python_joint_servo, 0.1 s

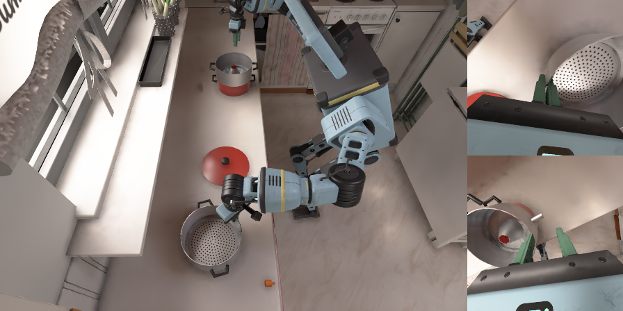R joints 156 64 -107 95 -73 104 -131, 486 -407 193, -1 1 -100, -31 -95 -1, 44. L joints -22 119 44 77 110 -83 -44, 536 518 85, 0 -1 -100, 78 63 -1, 2. Torso joints 358. Base. Camera 551 889 971, -2 -58 -81, -100 4 0
right.servo_j([2.727, 1.114, -1.870, 1.662, -1.268, 1.809, -2.286])
right.gripper.move(0.044)
left.servo_j([-0.380, 2.081, 0.775, 1.337, 1.926, -1.454, -0.764])
left.gripper.move(0.002)
torso.move(0.358)
base.move(0.000, 0.000, 0.000)

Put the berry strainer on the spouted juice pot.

left.servo_j([-0.318, 2.100, 0.786, 1.310, 1.936, -1.524, -0.772])
left.gripper.move(0.000)
